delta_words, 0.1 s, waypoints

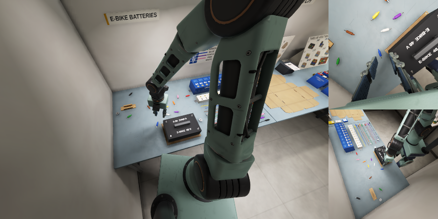R -27 602 373, 2 100 8, 97 0 -23, 39. Base. Camera 752, 0 83 56, 100 0 0

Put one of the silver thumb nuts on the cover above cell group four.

R left 43 away 13 tipaway 2 ccw 21 B500501500
